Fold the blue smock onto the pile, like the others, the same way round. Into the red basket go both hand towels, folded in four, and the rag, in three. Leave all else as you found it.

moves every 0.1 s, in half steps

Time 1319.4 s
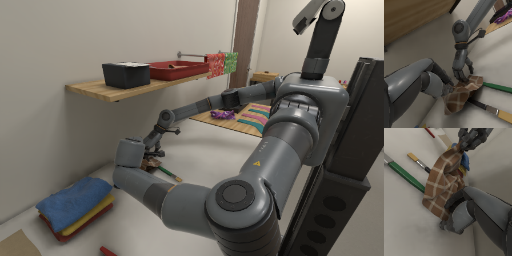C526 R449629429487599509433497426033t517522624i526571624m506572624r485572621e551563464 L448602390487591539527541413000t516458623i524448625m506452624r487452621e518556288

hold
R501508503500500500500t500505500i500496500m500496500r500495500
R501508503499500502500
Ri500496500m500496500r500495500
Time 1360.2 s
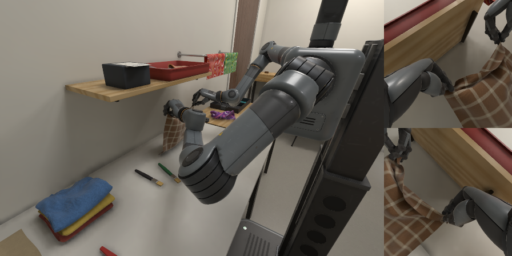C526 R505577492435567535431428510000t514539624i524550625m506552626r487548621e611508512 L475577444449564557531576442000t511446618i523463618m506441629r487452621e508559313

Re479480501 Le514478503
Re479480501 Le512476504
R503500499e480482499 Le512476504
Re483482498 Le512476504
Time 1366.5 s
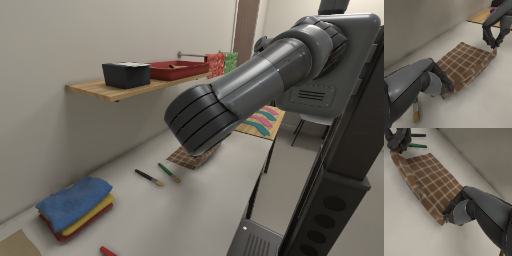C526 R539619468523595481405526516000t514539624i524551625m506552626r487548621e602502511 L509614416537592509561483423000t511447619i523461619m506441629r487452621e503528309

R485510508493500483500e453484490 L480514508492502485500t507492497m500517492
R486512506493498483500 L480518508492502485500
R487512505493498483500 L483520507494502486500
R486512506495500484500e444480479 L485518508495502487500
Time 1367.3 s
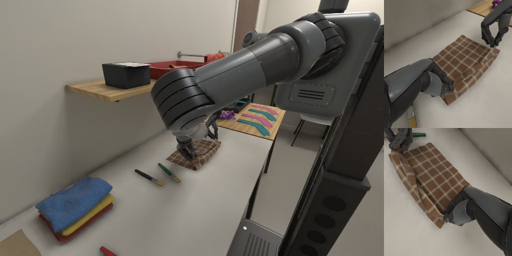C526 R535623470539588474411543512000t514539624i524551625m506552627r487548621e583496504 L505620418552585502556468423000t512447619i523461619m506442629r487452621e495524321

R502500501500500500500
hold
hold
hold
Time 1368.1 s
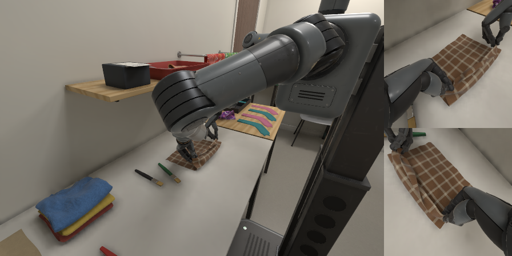C526 R535623470539588474411543512000t514539624i524551625m506552627r487548621e583497505 L504622418552586502556468423000t512447619i523461619m506442629r487452621e496525321

R500508500e505514503 L500512500
R498506499e505514503 L500512500
R499506502e506510505 L500512500
Re504506502
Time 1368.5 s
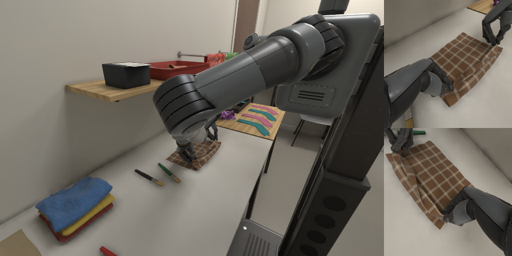C526 R535625470539588474411543512000t514539624i524551625m506552627r487548621e584499505 L504624418552586502555468423000t512447619i523461619m506442629r487452621e496526322

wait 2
Rt505524491 Lt507493497i500498501
Rt504513495i500495498m500499497r499507501 Lt505502500i501490504m500508494r499493501
Rt503493499i501514502m500513500r498517501 Lt504521504i502475506m500492496r498483501
Rt502478499i502523500m500522498r497529501 Lt502531505i503465506m500483496r497471501
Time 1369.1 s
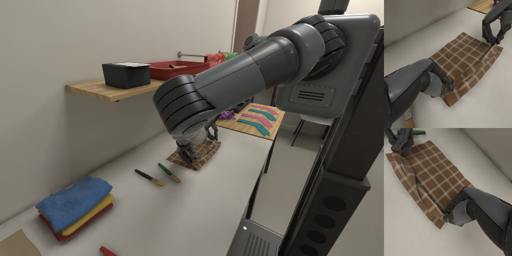C526 R535625470539588474411543512000t515540624i524554626m506556626r487555622e584499505 L504624418552586502556468423000t512448618i523458620m506440628r487445622e496527322

Rt502474500i502523500m500520499r498521500 Lt501536505i503466505m500484497r498479500
Rt500481500i502517498m500514499r499510499 Lt504525502i502478501m500486499r499490499
R501500498t500493500i501507499r500505499 Lt503511500i501492499m500494499r500495499
Li500497500r500497499
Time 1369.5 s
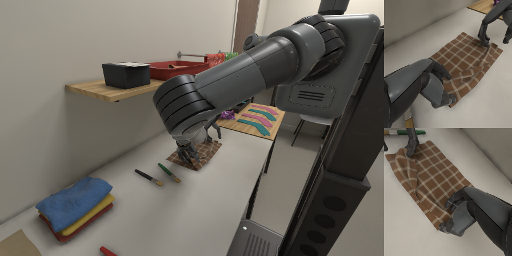C526 R535625470539588474411543512044t517516624i526577625m506577625r485575622e584499505 L504624418552586502556468423045t516484624i526423625m506422625r485425622e496527322

hold
hold
L500502500
hold
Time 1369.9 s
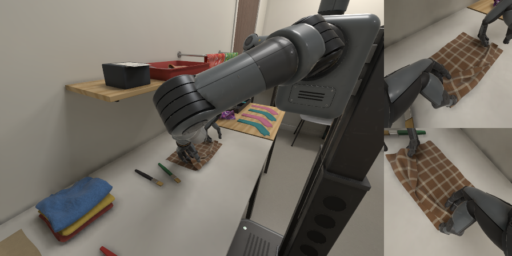C526 R535625470539588474411543512045t517516624i526577625m506577625r485578621e585499506 L504624418552586502556468423046t517484623i526422625m506422624r485422621e496527322

L501500498
R499496502e504498502 L500494500
R499490502e505494503 L497490501
R496486503e505490503 L496486503
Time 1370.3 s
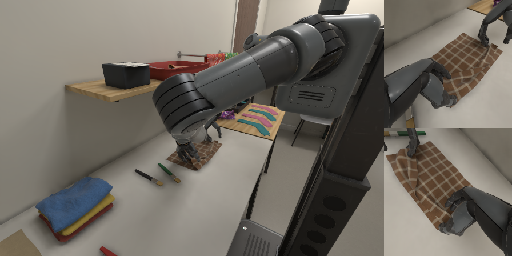C526 R535623470539588474411543512045t517516624i526577625m506577625r485578621e585499506 L504623418552586502556468423046t517484623i526422625m506422624r485422621e496526322

R495482502e507488504 L496484503
R495482502e509488504 L494484504
R494480504e507486504 L493482505
R493482505e504488500 L493482505
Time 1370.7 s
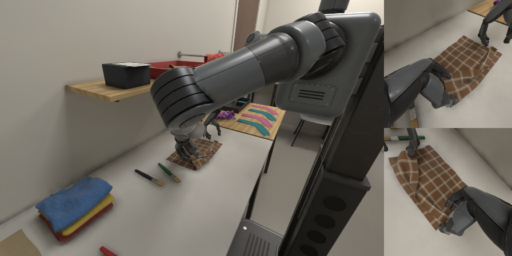C526 R533619471539588474411543512045t517516624i526577625m506577625r485578621e587497506 L503619419552586502556468423046t517484623i526422625m506422624r485422621e495523322

R490482506e502490501 L493484505
R493484505e504490500 L493484505
R488482505e500488500 L488482507
R493488505e504492502 L491488505498500499500
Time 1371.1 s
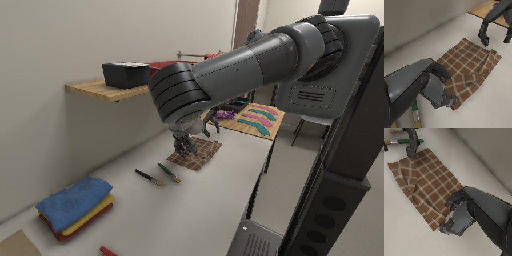C526 R531616472539588474411543512045t517516624i526577625m506577625r485578621e587495507 L501616420552586502556468423046t517484623i526422625m506422624r485422621e494522322

R487482509e504490502 L489482508
R493492505e504500502 L494492504
R494490504e506502501 L494492504
Re505502503
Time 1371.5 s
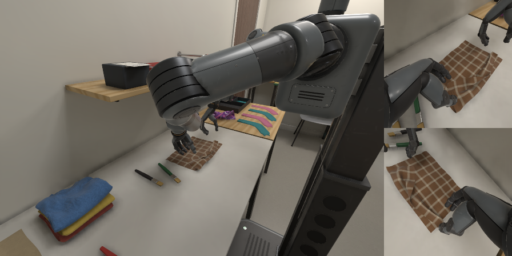C526 R530614474539588474411543512045t517516624i526577625m506577625r485578621e588494507 L499614421552586501556468423046t517484623i526422625m506422624r485422621e493520323

R500498500
R497498501500500500500 L499498502
hold
hold
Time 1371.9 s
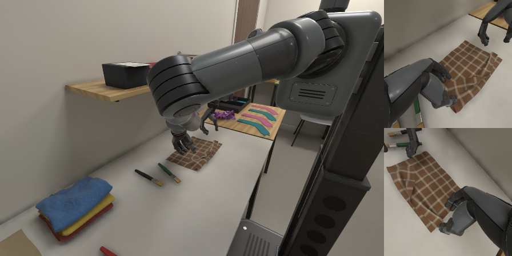C526 R529614474540588474411544512045t517516624i526577625m506577625r485578621e588494507 L499614421552586501555468423046t517484623i526422625m506422624r485422621e493519324

R505500489502502501500t500503500i500497500m500497500r500497500 L496498498501502503500t500496500i500503500m500502500r500503500
R509498478505504503500t500505500i500498500m500499500r500496500 L493498496504506506500t500494500i500505500m500505500r500505500
R512498461509506504500t501514498i499493499m500496499 L487498494504510511500i500505500
R514496453513508506500t500503500i500498500m500499500 L486498493505512513500t500500501i500501500m500499500
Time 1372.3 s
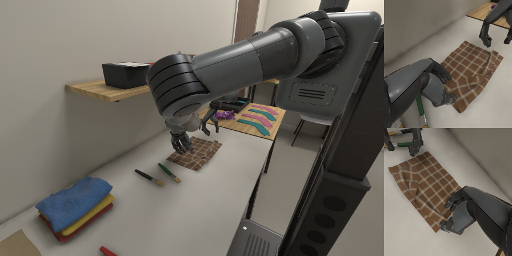C526 R531613468537590477411541517033t517525623i526573624m506575624r485574621e591496508 L497613420547588501553472420036t517479623i526427625m506426624r485427621e493518323

R516498450514508507500t500498500m500499500 L482496496505514513500t501493499i500504499m500501500
R515498447513508506500 L482498496505514513500t500499500i500501500m500502500
R515498447513508504500i500501500e491526496 L479498497506514514500t500494499i500504500
R515498447513510504500e486526493 L479498497506514514500t500502500i500499500
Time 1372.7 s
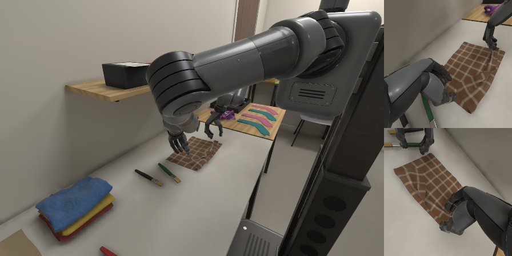C526 R534613457532594485410535527037t517520624i526574625m506575625r485574621e593503509 L493613420537593500547481414030t517476623i526430625m506428624r485427621e493517322

R513500446513510506500e484530492 L479498498506514514500i500499500
R512500448510508507500e481534488 L479500501505514513500
R512500448505508507500e481530488 L481500502505514513500
R511502450504508506500 L480498504504512515500
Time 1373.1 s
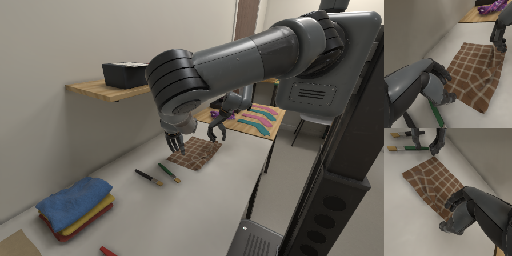C526 R537613446526596489411528535038t517520624i526574625m506575625r485574621e589509507 L488613420527596500539489409033t517478623i526428625m506428624r485427621e493517322

R511506450504508506500 L480502504503510517500
R510508449504508506500 L479504505502508519500
R510514452504510506500 L479506505502508519500
R510522456503510508500 L477508506502506519500
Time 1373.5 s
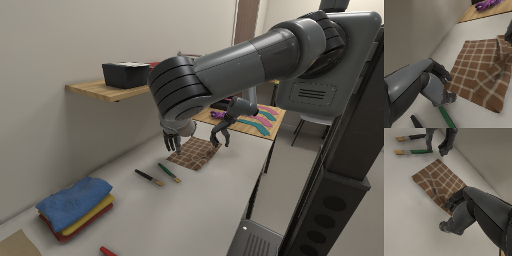C526 R539616436521597490412523542038t517520624i526574625m506575625r485574621e585518503 L483614421514599500534495406034t517478623i526428625m506428624r485427621e494519321

R504534473501506507500 L476510508499506520500
R500544491501504503500e493532483 L477512511500506518500
R497540501e493520488 L481510511501506516500
R496530503 L486510506501504512500
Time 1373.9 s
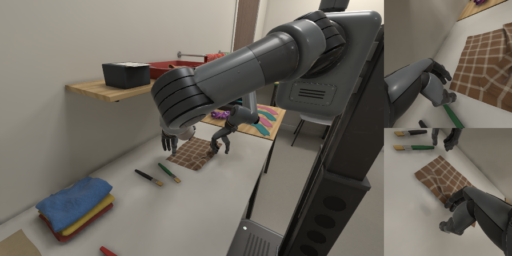C526 R539624433519598490413521545038t517520624i526574625m506575625r485574621e583525499 L478617423502600500530499405034t517478623i526428625m506428624r485427621e495524322

R499516502
hold
hold
R496500504
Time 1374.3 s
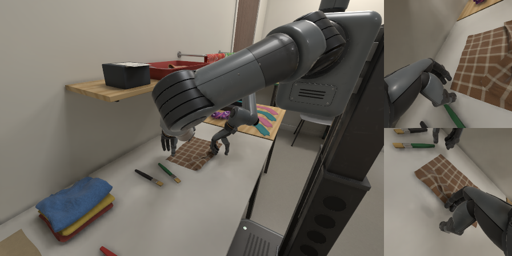C526 R539625434519598490413521545038t517520624i526574625m506575624r485574621e583527499 L477617423500600500530500405034t517478623i526428625m506428624r485427621e495525322

R492500507
R486500511
R485502513
R484502514 L500500500
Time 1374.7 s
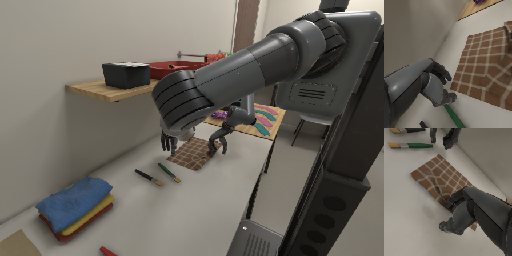C526 R536626436519598490413521545038t517520624i526574625m506575624r485574621e583526499 L477617423500600500530500405034t517478623i526428625m506428624r485427621e495525322

R484502514
R484500514
R484500514
R486500515e495488502
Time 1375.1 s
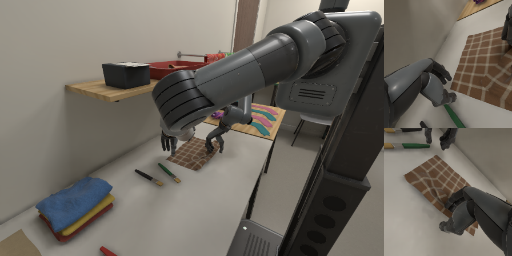C526 R532626439519598490413521545038t517520624i526574625m506575625r485574621e583525499 L477617423500600500530500405034t517478623i526428625m506428624r485427621e495525323

R488500516
R487500518
R485500517
R487500518
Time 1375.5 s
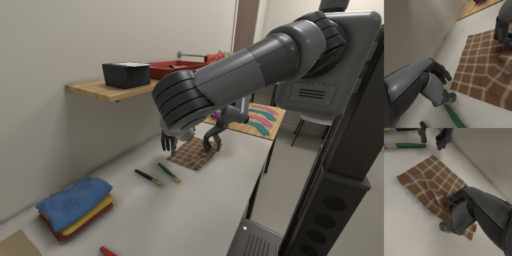C526 R529626443518598490413521545038t517520624i526574625m506575624r485574621e583523500 L477617423500600500530500405034t517478623i526428625m506428624r485427621e495525323

R489500517
R491500513
R495500511
R497500505
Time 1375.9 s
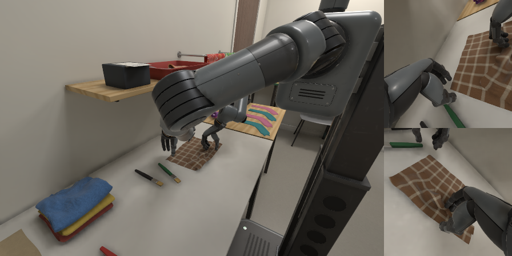C526 R527626446518598490413521545038t517520624i526574625m506575624r485574621e583522501 L477617423500600500530500405034t517478623i526428625m506428624r485427621e495525323

hold
hold
hold
R501502498504500506500
R503502499507500512500
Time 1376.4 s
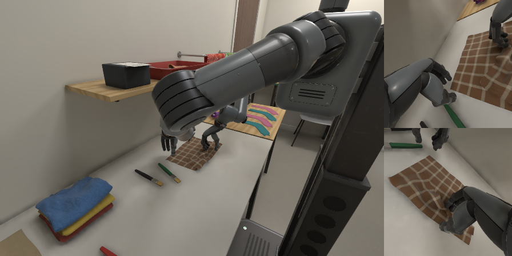C526 R527626446516598492413518545038t517520624i526574625m506575624r485574621e584522501 L477617423500600500530500405034t517478623i526428625m506428624r485427621e495525323

R503502499509500518500
R501502498511500523500e509522495
R499504497512500526500
R497502501514500527500
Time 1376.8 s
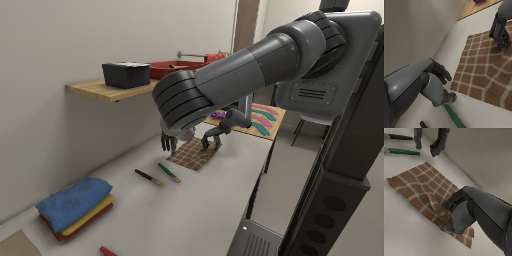C526 R527627446499600500411499546038t517520624i526574625m506575625r485574621e586527500 L477617423500600500530500405034t517478623i526428625m506428624r485427621e495525323

R496504503514500527500
R494504504512500526500e504526488
R488502505508500520500
R484502510507500512500
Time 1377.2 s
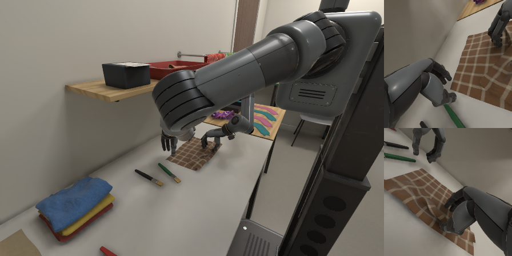C526 R524627447482598508413481545038t517520624i526574625m506575624r485574621e587532498 L477617423500600500530500405034t517478623i526428625m506428624r485427621e495525323

R480502513505500509500
R480500513504500506500
R480500514503500504500
R480500514
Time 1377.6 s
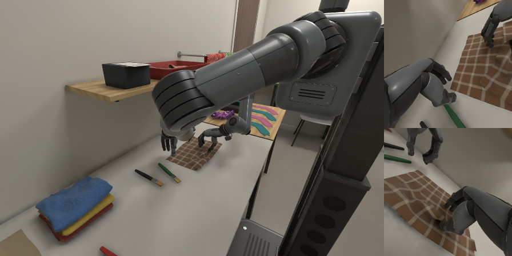C526 R520627450478597511414476544038t517520624i526574625m506575624r485574621e587533497 L477617423500600500530500405034t517478623i526428625m506428624r485427621e495525323

R480498514e491490500
R481498515e490488502
R480498517
R482496518
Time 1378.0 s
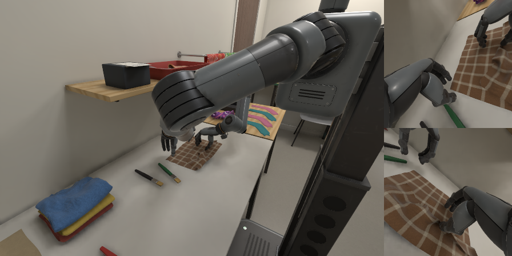C526 R515627454478597511414476544038t517520624i526574625m506575624r485574621e585531497 L477617423500600500530500405034t517478623i526428625m506428624r485427621e495525322

R481494515
R483494516
R487494513
R490496511
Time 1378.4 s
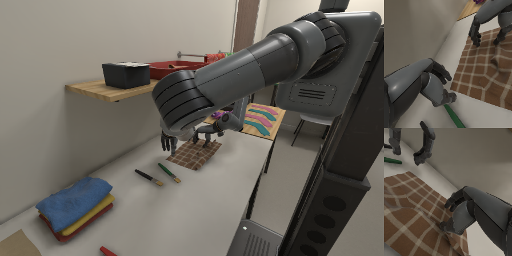C526 R512625457478597511414476544038t517520624i526574625m506575625r485574621e585530498 L477617423500600500530500405034t517478623i526428625m506428624r485427621e495525322

R496498504
hold
R500500500
R500500500
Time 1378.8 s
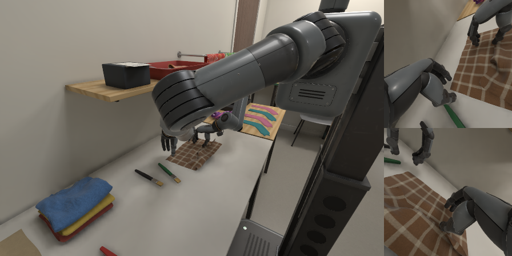C526 R511625457478597511414476544038t517520624i526574625m506575624r485574621e585529498 L477617423500600500530500405034t517478623i526428625m506428624r485427621e495525322

hold
hold
hold
R504494500
R510488503
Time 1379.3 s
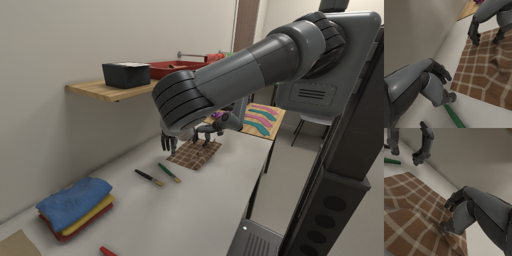C526 R512625457478597511414476544038t517520624i526574625m506575624r485574621e585529499 L477617423500600500530500405034t517478623i526428625m506428624r485427621e495525322

R515482505e506484510
R519480507e507480512
R522484511
R525490512
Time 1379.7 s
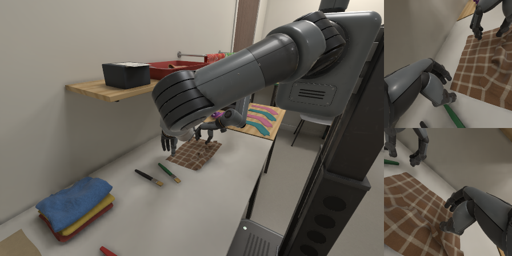C526 R516621459478597511414476544038t517520624i526574625m506575624r485574621e587526501 L477617423500600500530500405034t517478623i526428625m506428624r485427621e495525323

R527494513498502499500
R526496515
R527498518499502497500
R527498518
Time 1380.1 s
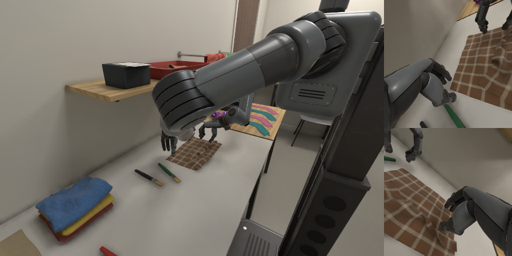C526 R522620462480597510414477546038t517520624i526574625m506575624r485574621e592524504 L477617423500600500530500405034t517478623i526428625m506428624r485427621e495525322

R525500517e515488510
R527500518498502499500e515486510
R525498517499502497500
R526500520499502497500
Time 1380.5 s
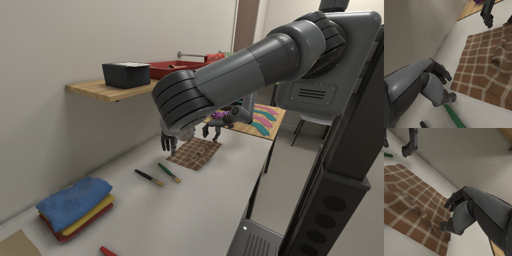C526 R528620466481598510414479547038t517520624i526574625m506575624r485574621e596521506 L477617423500600500530500405034t517478623i526428625m506428624r485427621e495525323

R526500520
R525502517500502500500
R522512513
R517522511
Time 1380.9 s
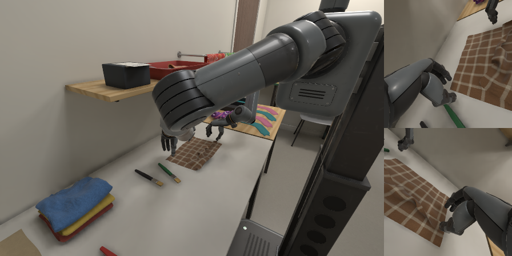C526 R533622470481598510415479548038t517520624i526574625m506575624r485574621e601520508 L477617423500600500530500405034t517478623i526428625m506428624r485427621e495525323

R509526509
R500526509e515522496
R489520513
R481510515
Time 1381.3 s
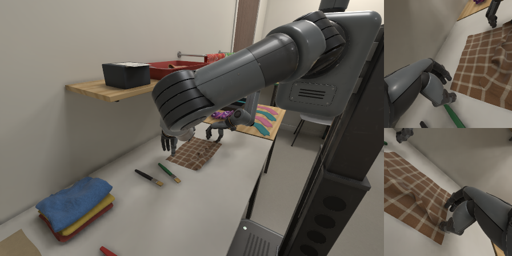C526 R532627472481598510415479548038t517520624i526574625m506575624r485574621e603524507 L477617423500600500530500405034t517478623i526428625m506428624r485427621e495525323

R474502516
R472502515
R471500517
R473500518
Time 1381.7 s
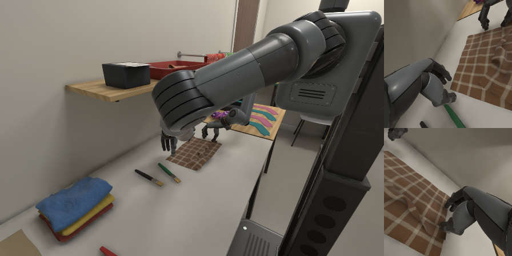C526 R526627476481598510415479548038t517520624i526574625m506575624r485574621e601524507 L477617423500600500530500405034t517478623i526428625m506428624r485427621e495525323

R473500518
R477502515e486496497
R480502513
R485502508
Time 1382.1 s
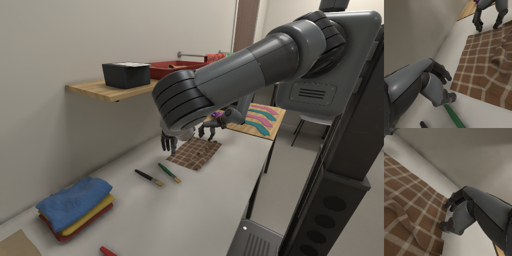C526 R521627479481598510415479548038t517520624i526574625m506575624r485574621e599524506 L477617423500600500530500405034t517478623i526428625m506428624r485427621e495525323

R491500505
hold
hold
R500492500500502500500
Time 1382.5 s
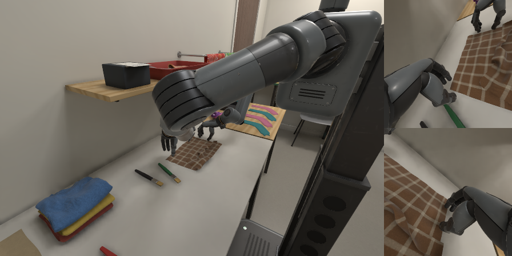C526 R521627479481598510415479548038t517520624i526574625m506575624r485574621e598524506 L477617423500600500530500405034t517478623i526428625m506428624r485427621e495525323

R500486500
R501478498500504500500
R504474496500506500500
R507476490500510500500
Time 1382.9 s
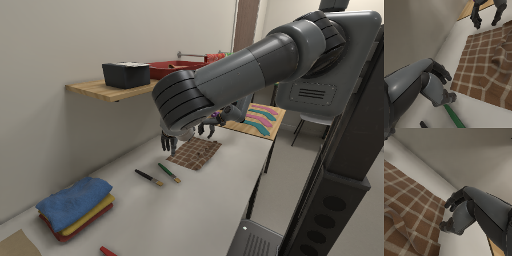C526 R521622479481598510417479551038t517520624i526574625m506575624r485574621e599522507 L477617423500600500530500405034t517478623i526428625m506428624r485427621e495525323

R508480484500512500500
R511488477501512498500e490502497
R515496474501512498500e487508494
R515498474500510500500
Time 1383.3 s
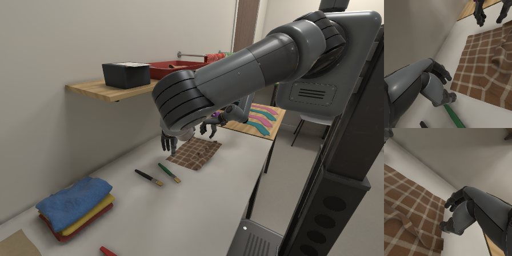C526 R524620474483598512422479558038t517520624i526574625m506575624r485574621e598522507 L477617423500600500530500405034t517478623i526428625m506428624r485427621e495525323

R513498473500510500500
R513498473500510500500
R516498472500508500500
R514498471500508500500
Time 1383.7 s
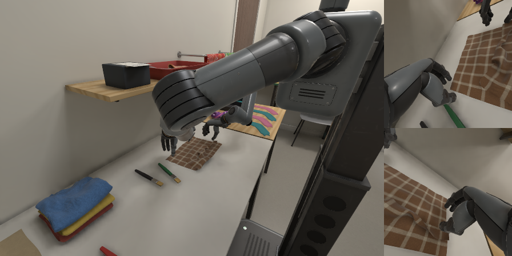C526 R527620468484598513426479563038t517520624i526574625m506575624r485574621e598526505 L477617423500600500530500405034t517478623i526428625m506428624r485427621e495525323

R513500473500508500500
R511500472500510500500e487516489
R511502472500510500500
R511510477
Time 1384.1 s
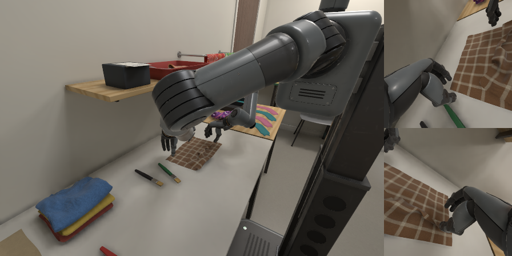C526 R530620462485598514430479568038t517520624i526574625m506575624r485574621e596530503 L477617423500600500530500405034t517478623i526428625m506428624r485427621e495525323

R510518480
R505524489
R501528494
R492524503
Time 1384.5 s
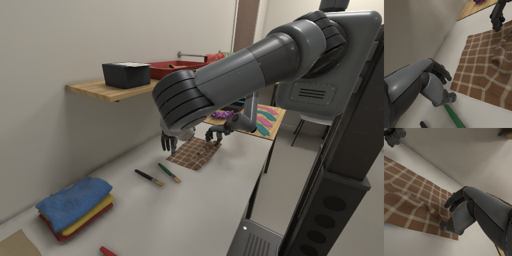C526 R530626460485598514430479568038t517520624i526574625m506574624r485574621e595534500 L477617423500600500530500405034t517478623i526428625m506428624r485427621e495525323

R485516508
R478508514e487496498
R476502517e487492500
R475498519e490490502
